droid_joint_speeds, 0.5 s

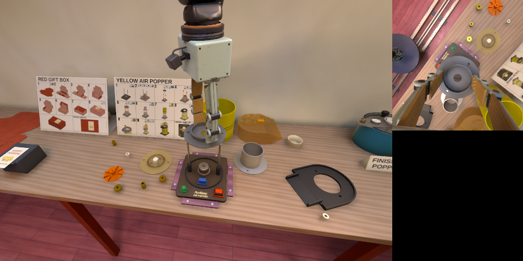R joints -34 28 107 -1 46 -85, 618 395 229, -1 -2 -100, 87 50 -1, 82. Torso joints 52. Base. Camera 202 349 545, 77 13 -62, 14 -99 -3

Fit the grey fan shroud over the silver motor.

[-0.01, 0.02, 0.00, 0.00, -0.01, 0.01, 0.59, 0.000, 0.000, 0.000, 0.000]
